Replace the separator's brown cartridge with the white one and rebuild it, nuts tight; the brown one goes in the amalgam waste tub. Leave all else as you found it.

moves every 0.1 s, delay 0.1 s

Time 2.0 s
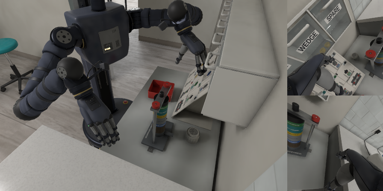C543 R467621336500600500570500429096t515488623i521606624m504606625r487607622l472604602e387623360 L546601400500600500430500571096t515512623i521394624m504394625r487393622l472396602e563579486

hold
R500499500
R500497500e500497500 Le500499500
R500494500e500494500 L500501500e501497501
R500491500e500491500 Le501496502
R500488501e500488500 Le501495502
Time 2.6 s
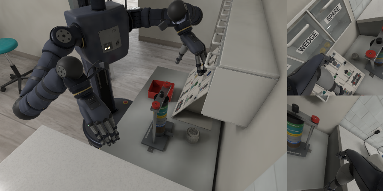C543 R467620336500600500570500429096t515488623i521606624m504606625r487607622l472604602e387622360 L546601400500600500430500571096t515512623i521394624m504394625r487393622l472396602e563578486

R500486501e500486500 Le502494502
R500484500e500484501 Le502493502
R500483500e500482501 Le502492502
R500481500e499481500 Le502491503
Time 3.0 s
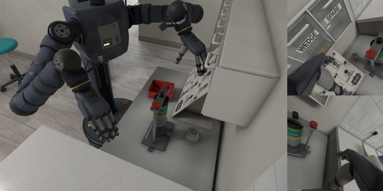C543 R467614336500600500570500429096t515488623i521606624m504606625r487607622l472604602e387616360 L546601400500600500430500571096t515512623i521394624m504394625r487393622l472396602e564575487

R500480500e500480500 Le501490503
R500479500e500480500 Le501490503
R500479500e500480500 Le501490503
R500480500e500480500 Le501490502
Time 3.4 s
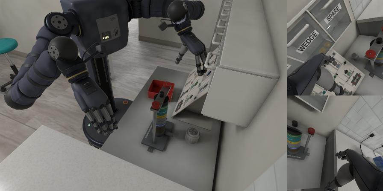C543 R467605336500600500570500429096t515488623i521606624m504606625r487607622l472604602e387607360 L546601400500600500430500571096t515512623i521394624m504394625r487393622l472396602e565571488

R500481500e499480500 Le501490502
R500482501e499481500 Le500491502
R500483501e500483500 Le500492502
R500484500e500485500 Le500492502
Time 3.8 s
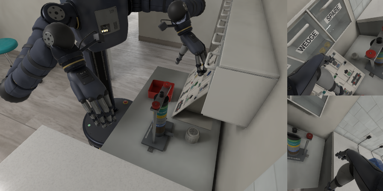C543 R467596336500600500570500429096t515488623i521606624m504606625r487607622l472604602e387598360 L546602400500600500430500571096t515512623i521394624m504394625r487393622l472396602e565566489

R500487500e500487500 L500499500e500493501
R500489500e500490500 Le500495501
R500492500e500492500 Le500496501
R500495500e500495500
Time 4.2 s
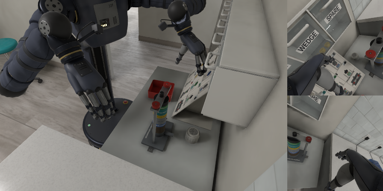C543 R467590336500600500570500429096t515488623i521606624m504606625r487607622l472604602e387592360 L546601400500600500430500571096t515512623i521394624m504394625r487393622l472396602e565563489

hold
hold
hold
Li499500500m500507500r500502500
L500499501i497500500m500533494r500520501l501508504
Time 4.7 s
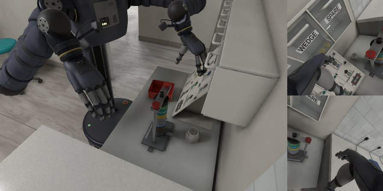C543 R467589336500600500570500429096t515488623i521606624m504606625r487607622l472604602e387591360 L546601400500600500430500571096t515512623i521394624m504394625r487393622l472396602e565563490

Li495500500m501556473r501552487l503537506
Li495500500m502552457r502563457l507561486
Lm502529460r502543447l506555457
Lr502515460l505527453
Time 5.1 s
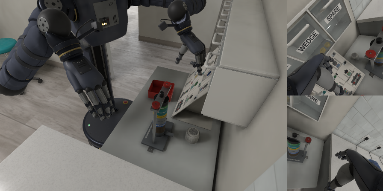C543 R467589336500600500570500429096t515488623i521606624m504606625r487607622l472604602e387591360 L546601400500600500430500571073t515512623i516395624m505453592r489455595l475447601e565563490

Lm501503491r501502486
Lm500500494r500500498l500499491
Lm500500496r500500497l500500497
hold
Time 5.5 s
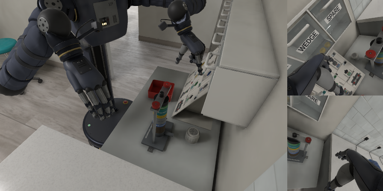C543 R467589336500600500570500429096t515488623i521606624m504606625r487607622l472604602e387591360 L546601400500600500430500571072t515512623i515395624m506457576r490460570l479461561e565563490

Lr500500498l500500499
Rm500499500 Lr500500499
Ri498500500m500488501r500494501l500499500
Ri496500500m500457488r500467498l502482507
Ri495500500m502442464r502438474l505451500
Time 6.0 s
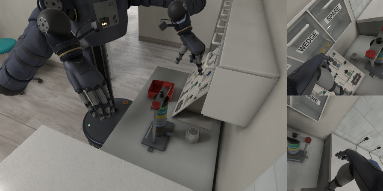C543 R467589336500600500570500429096t515488623i521606624m504604626r487606622l472604602e387591360 L546601400500600500430500571072t515512623i515395624m506456575r490460567l479461560e565563490

Rm502455454r502444453l507437475
Ri498500500m502479465r503468451l505455452
Rl503482461
Rm500498493r500499490l500500480
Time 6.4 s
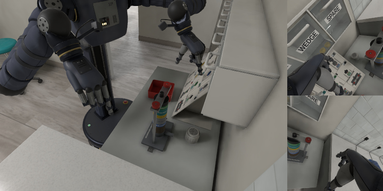C543 R467589336500600500570500429072t515488623i516604624m506545582r490541580l478539581e387591360 L546601400500600500430500571072t515512623i515395624m506456575r490460566l479461560e565563490

Rm500500495l501500496
Rr501500498l501500498
Rl501500498
Rr500500498l500501498
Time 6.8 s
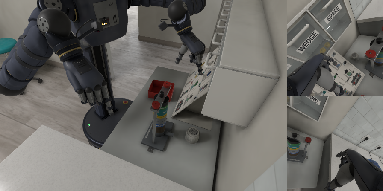C543 R467589336500600500570500429072t515488623i516605624m506544575r490540569l479538562e387591360 L546601400500600500430500571072t515512623i515395624m506456575r490460566l479461560e565563490

Rr500500498
hold
Rr500501499
hold
R501499501500499500500t500505501i499496501 L499499499500501500500t500495502i500510502
R504499502500496500500t500512501i499489501 L494496495500503500500t500488502i500517502
R508498502500493500500i500489501 L488492489500506500500t500489501i500516501
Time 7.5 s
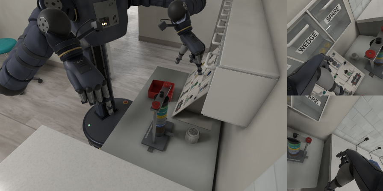C543 R467589336500600500571500430068t515490624i515603625m506544574r490540566l479539560e387591360 L545601400500600500431500572067t515510624i515400625m506456575r490460566l479461560e565563490

R513498503500489500500t500513500i500487500 L481488483500510500500t500488500i500511500
R517498505500486500500t500513500i500487500 L477484479500514500500t500491500i500511500
R520497506500484500500t500514500i500487500 L473482475500516500500t500489500i500512500
R522496506500482500500t500514500i500487500 L470481473499517500500t500488500i500511500e489488474
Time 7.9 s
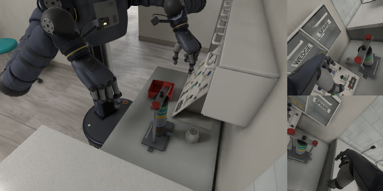C543 R474588338500600500583500444043t515507624i515586625m506544574r490540566l479539560e392591359 L536595391500600501444500583043t515495625i515417626m506456575r490460566l479461560e563561483

R523496507500481500500t500508500i500492500r500500499l500500499 L469483472499517500500t500490500i500505500
R522496507500481499500t502527495i503474495m500500497r500500497l500500498 L471489474500516500500t500491500i500502500
R522497507500482499500t500502500i500497500m501500500r500499500l501500500 L479504481500512500500t501487498i502517496m500500498r500500498l500500499
R523497507500482500500t500503500i500496500r500500501 L488517489499508500500t500499500i500501500m500500499r500500499l501500500
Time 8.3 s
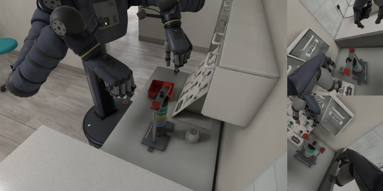C543 R484586341500600500596500470013t516527623i517565624m506544573r490540565l479539559e400590357 L524589379500600501466500594027t515483625i515425626m506457574r490460566l479461560e558557471

R523497507500481500500t499490502i498511502m500500502l500500501 L495519496t500491499i500508499
R523497507500481500500 L499514500t500503501i499491502m500500501r500500501l500500501
R522498507500482500500 L500507500
R522498507500482500500 Lt500504500
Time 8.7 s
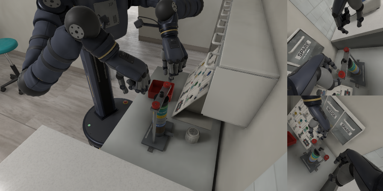C543 R494585345499600500600501499023t515520624i515573625m506544574r490540566l479539560e411588357 L521596377500600500471500596019t515477624i515430625m506457574r490460566l479461560e556561469

R522499507500482499500t500499500
R522501507500482499500 L500500501
R522506507500482500500
R520511506500483500500
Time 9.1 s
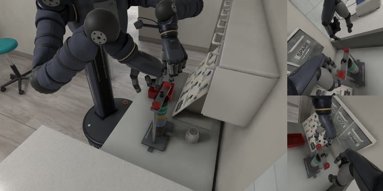C543 R504585348500600500596500527025t515519624i515574625m506544574r490540566l479539560e421586357 L521597377500600500471500596024t515480624i515426626m506457574r490460566l478461560e556561469

R515518504500486500500
R510523503500490500500
R504521502
R501515501
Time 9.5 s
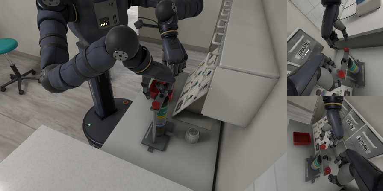C543 R510594350499600500589501545025t515519624i515574625m506544574r490540566l479539560e428587359 L522597377500600500471500596024t515480624i515426626m506457574r490460566l478461560e556561469

R499508500500500500500
hold
R500500500
hold
R500502500500502500500t500501500 L500502500500502500500t500499500i500502499
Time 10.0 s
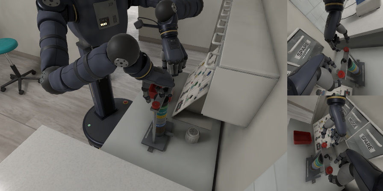C543 R510597350499600500589500545025t515519624i515574625m506544574r490540566l479539560e427589360 L521597377500600500471500596024t515480624i515426626m506457574r490460566l478461560e556561469

R500511500500509500500t501510499i501491499m500500499r500500499l500500499 L500511500500509500500t500490499i501511498m500500499r500500499l501500499
R500518500500516500500t500503500i500497500m500499500l501500500 L500519500500516500500t500499500i500502500m500500501r500499500
R500518500500519500500t500512498i501488498m500500498r500500498l500500499 L500518500500519500500t501487498i501512498m500500499r500500498l500500498
R500513500500521500500t499497500i499502500m500500501r500500501l500500501 L501513500500518500500t500503501i499496501m500500501r500500501l500500501
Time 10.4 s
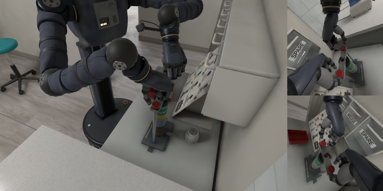C543 R510601349499600500594501533016t516525624i516569625m506544574r490540566l479539559e424593360 L521601377500600500484500599015t515475624i516432625m506457574r490460566l479461559e557565471

R499506500500527500500r500500501 L500506500500512500500l500500501e502501504
R499502500499534500500t500494501i499506501m500500501 L500503500500507500500t499506501i499494501r500500501
R500500500499536500500t500497501i500503501 L500500500500505500500
R500499501500533500500t500499500i500501500 L500500501500504501500
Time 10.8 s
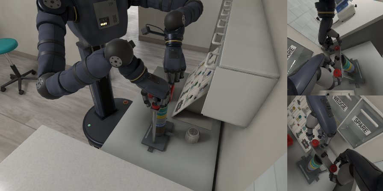C543 R509605349499600500600501491020t515523624i515571625m506543575r490540566l478539560e419597362 L522605377501600500504500600019t515477625i515429626m506457574r490460566l479461560e558566473

R501499501500520499500 L500499500
Ri500499500 L500499500500501500500i500501500
hold
Rt500504500i500496500 L500500500t500494500i500506500
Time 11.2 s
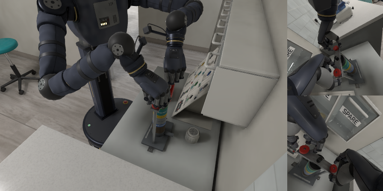C543 R510605349500600500592500461021t515522624i515572625m506543574r490540566l478539560e420599363 L522605377500600500508500600021t515478624i515428626m506457575r490460566l479461560e558566473

R500500500i500495500
Ri500495500 Li500506500
Rt500504500i500496500 Lt500495500i500506500
Ri500495500 Lt500496500i500501500
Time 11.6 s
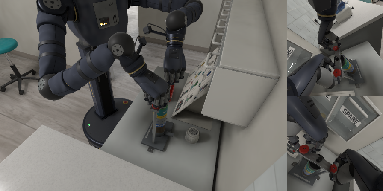C543 R510605349500600500592500461015t515525624i515568625m506543574r490540566l478539560e420599363 L522605377500600500508500600013t515473625i515433626m506457575r490460566l479461560e558566473

Rt500499500i500499500 Lt500499499i500504499
Rt501512497i502486496m500500498r500500498l501500498 Lt501486496i502516495m500500498r500500498l500500498
Rt502524492i504475490m500500497r500500497l501500497 Lt503474490i505528489m500500497r500500497
Rt504532487i506468485m500500497 Lt503468486i506534484m500500497r500500497l501500497
Ri505470486m500500497r500500497l501500497 Lm500500497r500500497l501499497
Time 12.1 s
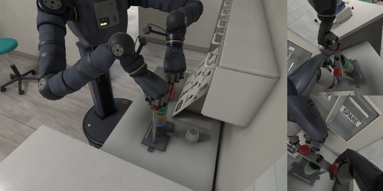C543 R510605349500600500592500461012t515527624i515565625m506543572r490540565l479539559e420599363 L522605377500600500508500600010t515471624i518436626m506457573r490460565l479461558e558566473

R499499501500495500500t504532487i506470486m500500497r500500497 L498499501500495500500t507469487m500500497r500500497e499503499
R500499502500476501500t503528490i505472489m500500497l501500497 L500499501500476500500t510469487i502532485m500500497r500500497l500500498e494509492
R500500502500457501500t503530488i505469486m500500497r500500497 L501499501500457500500t511469487m500500497r500500497l500500498
R500500502501448500500m500500497l500500498e509489496 L500500501500448500500
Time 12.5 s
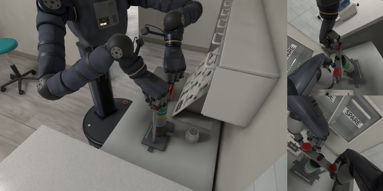C543 R510605349499600500597501476010t515529624i515565625m506544569r491540561l480539555e419598362 L521605377500600500492500600009t512470624i517436625m506456569r490460561l479460555e557568472

R499500501501446500500t504530488m500500497r500500497l500500498 L499500500500446499500i505531485m500500497r500499497l500499498e478492467
R499500502501445500500m500500497 L499500500500446499500
R499500502501449499500t504523492i503475490 L499500500500450500500t503475491i504524491e473486467
R499500501501469499500t502508498i501491498m500500501r500500501 L499499499500469500500t501491498i500508498m500500501r500501501e482481478
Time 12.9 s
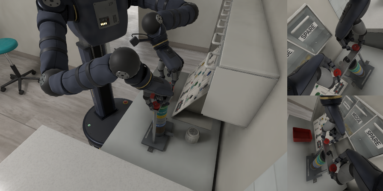C543 R510605349499600500584501553010t513529623i516565625m507544565r491540558l479539553e427591361 L522605377500600500422500563009t517471624i516436625m507456566r490459558l479459553e548567459

R499499501500491500500t501499500i501501500l500500501 L500499499501493499500t500501500i499499500m500500502l500501501e495483493
R499499501500508501500t499498500i501502500 L500500500501519500500t501502500i500498500e513486513
R500500501500519501500t500497500i501503500 L500500500500539500500t501503500i500497500
R500500501500524500500t500496500i500503500 L500500501500546500500t501503500i500496500
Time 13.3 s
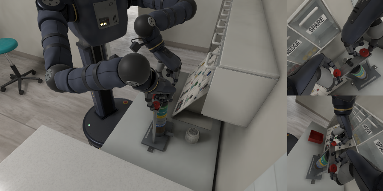C543 R510605349500600500571500570014t513527624i516568625m507544566r491540559l479539553e430588361 L522605377500600500414500551013t516473624i515434626m507457567r491460559l478460553e547560456

R497500501500523500500t501492500i500507500m500500504r500500503l500500502 L501501504500546500500t499508500i500491500m500500502r500500502l500500502
R484500502500514500500i499506500m500500506 L505501516500536501500i500493500m500501503l500500503
R471501504t501496501m500500506r500500503l500501504 L509501528500523501500t499505500m500501504r500499505l500500503
R473500501m500500504r499500502l500500504 L505499527499512500500t499501500m500500505l500500503
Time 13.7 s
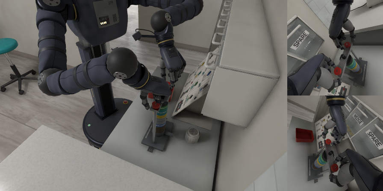C543 R507605350500600500589500546024t514520624i516575625m507543569r491540561l479539555e422592361 L523605380501600500461500592023t516480624i515426626m507457569r491460561l478460555e557561471

R482500495i500495500r499500502 L497499517i500501500
R494501487t501500500m500500502r500500502 L488501505501501501500r499500502
R505501482i500499500r500500502l500500501 L482501496l501500501
R514500482 L480501489r500500502
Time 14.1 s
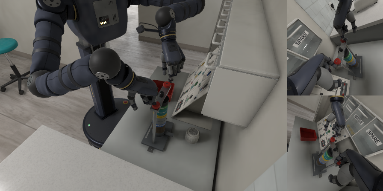C543 R499605348500600500589500545024t514519625i516573626m507543573r490540564l479539559e415593360 L522605388501600500470501596024t515481624i514426625m507457574r490459564l478460558e561562478

R520501484i498506500r500501501 L480501483r500500501
R520503492i497512501 L491503481i501492501l500501501
R516503502i497514502 L504503484i500491501
R506502515i498514501 L515500496i500497500
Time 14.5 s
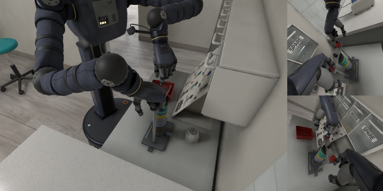C543 R504604342500600501589500545021t515519624i516567624m507543574r490540565l478539559e422590359 L514605382500600500471500596024t515481624i515427625m507457574r490460566l479461559e557562471

R496499523i499509501 L520499506
R487499521 L520499512i499502500
R483499516i502496500 L516499516i498508499
R483499506i502491500 L507500517i499511499
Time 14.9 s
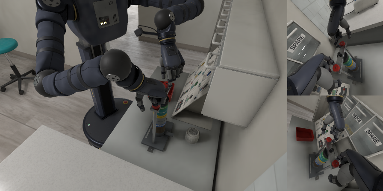C543 R504605348500600500589500545031t515519624i512586625m507543574r490540566l478539559e419593360 L522605382500600500471500596029t515481624i515417626m507457574r490460566l478461560e559563474

R486499496i502489500 L497500514i500508499
R495500487i501492500 L489499505i500501500
R505501482 L483500497
R514501482 L481500489e492498483
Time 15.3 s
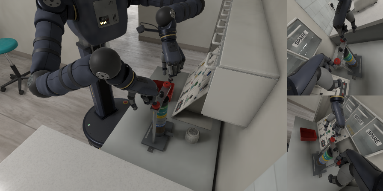C543 R499605348500600500589500546026t515519624i516575626m507543574r490540566l478539559e415593360 L522605388500600500471500596024t515481624i515427625m507457574r490460566l478461560e561563478

R520501484 L482501482i501495501e489495478
R520503491i497511501 L492502481i501492501e492498485
R518503502i497514501 L503502484i500491501
R516501515i498514501 L512500486i500498500
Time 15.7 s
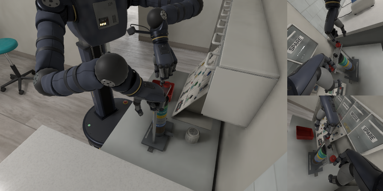C543 R504604342500600501589500546021t515519624i516566624m507543574r490540566l478539559e422590359 L515605382500600500471500596024t515481624i515427625m507457574r490460566l478461560e557562471

R513499522i499506501 L516499488
R507499514i501499500 L510498493i500502500
Ri501496500 L503500497
hold
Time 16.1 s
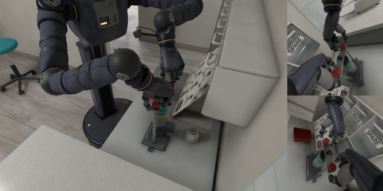C543 R510605348499600500589500546027t515519624i514578626m507543574r490540566l478539559e425591361 L520605378500600500471500596025t515481624i515425625m507457574r490460566l478461560e556562469

R500500500
R497499502i500499500 L501499503
R483499506 L508499516
R469500509 L513500529
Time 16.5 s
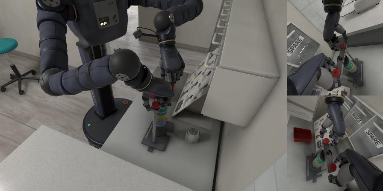C543 R510605348500600500589500546026t515519624i515575625m507543574r490540566l478539559e425592361 L521605377500600500471500596025t515481624i515426625m507457574r490460566l478461560e556563470

R472500504 L508500527
R482500496i501493500 L497500518500500500500i500505500
R494501487i501494500 L488500505i500501500
R505502482i500499500 L483501496e495497489
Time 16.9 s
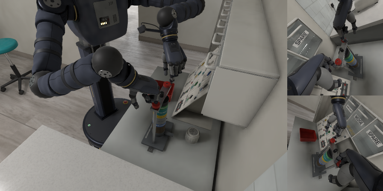C543 R499604350500600500589500546026t515519624i515575625m507543574r490540566l478539559e415594360 L523605388500600499471501596025t515481624i515426625m507457574r490460566l478461560e561563479

R514501481 L481501489e492495483
R520501484i498507500 L481501482i501495501
R520502492i497512501 L491502481i500492501
R516503503i497515502 L504502485i500491501
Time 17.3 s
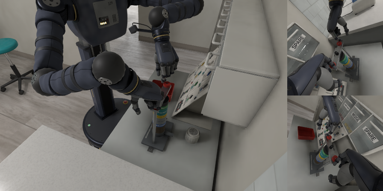C543 R503604343500600500589500546020t515519624i517564624m507543574r490540566l478539559e420591359 L515604385500600499471501596022t515481624i516431625m507457574r490460566l478461560e558562472

R507502515i498514501 L514500496i500499500
R496499523i499509501 L520498506
R486498521 L521499512
R483499515i502496500 L517500516i498509499
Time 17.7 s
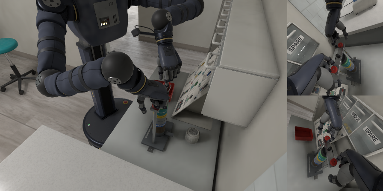C543 R506605346500600500589500545030t515519624i513584625m507543574r490540566l478539559e421592360 L520605381500600500471500596028t515481624i517418626m507457574r490460566l478461560e558563472

R484499506i502491500 L507500517i499511499
R486499497i502489500 L497499514i500508499
R494500487i501492500 L488499505i500501500
R505501482i501494500 L482500497i500498500
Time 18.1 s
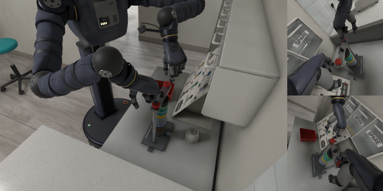C543 R499604350500600500589500546027t515519624i514579626m507543574r490540566l478539559e415594360 L523605388500600500471500596024t515481624i515428625m507457574r490460566l478461560e561563479

R515501482 L481501489
R521501483i498504500 L483501483i501495501e489497479
R520503491i497511501 L492502481i501492501e492496485
R516503502i497514501 L504502485i500492501
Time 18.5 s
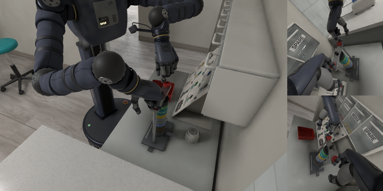C543 R503604343500600500589500546020t515519624i517563624m507543574r490540566l478539559e421591359 L515604385500600500471500596022t515481624i515431624m507457574r490460566l478461560e558563472

R506502515i498514501 L514501496i500497500
R495499523i499509500 L519499506i500501500
R486498521 L520498512i499503500
R483499516i502495500 L517499516i498509500
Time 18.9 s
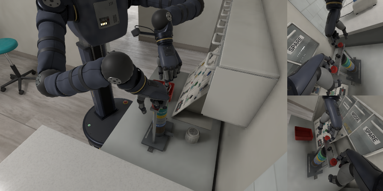C543 R506605346500600500589500545030t515519624i513584625m507543574r490540566l478539559e421592360 L520605381500600500471500596028t515481624i517418626m507457574r490460566l478461560e558562472

R483499506i502491501 L508500517i499511499
R486499496i502489501 L497500514i500509499
R495500487i501492500 L488500505i500501500
R505501482 L483500497i500498500
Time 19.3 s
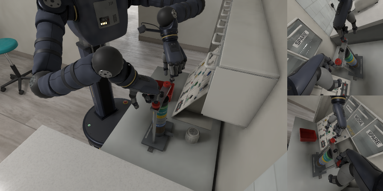C543 R499604350500600500589500546027t515519624i515578626m507543574r490540566l478539559e415594360 L523604388500600500471500596024t515481624i515427625m507457574r490460566l478461560e561563479

R514500482 L481500490
R520501483 L482501483i501495501
R520503491i497511502 L492502481i501492501
R516503503i497514502 L504502485i500492501
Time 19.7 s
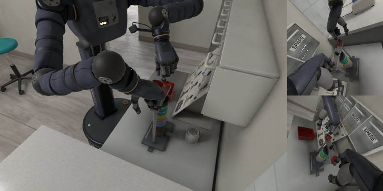C543 R503604343500600500589500546020t515519624i517563624m507543574r490540566l478539559e421591359 L515604385500600500471500596022t515481624i515431624m507457574r490460566l478461560e558563472

R506501515i498514501 L514500496i500498500e503496504
R495499523i499509500 L520498505
R486498521 L521498512i499502500
R483499516i502495500 L517499516i498508500
